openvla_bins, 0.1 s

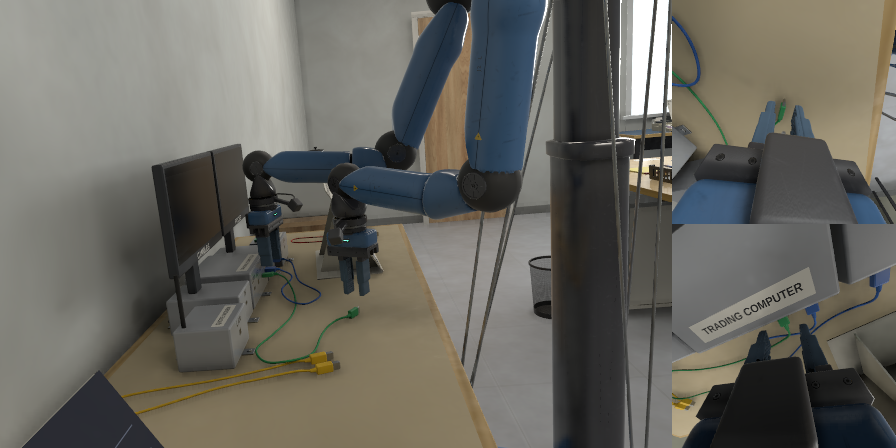R -158 82 1305, 10 97 23, 26 -25 93, 44. L 43 133 1118, 10 98 20, 85 2 -53, 26. Base. Camera 411, -9 -98 -20

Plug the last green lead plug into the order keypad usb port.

131 129 126 133 153 130 118 128 128 128 128 128 128 70 128 128 128
